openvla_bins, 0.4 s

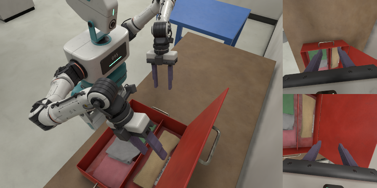R 36 181 598, 50 71 50, 72 -1 -69, 67. L 103 -40 914, 10 86 50, 90 14 -41, 59. Base. Camera 904, 1 -65 -76

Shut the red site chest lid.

141 109 71 105 143 128 145 147 71 170 128 107 105 117 128 128 128
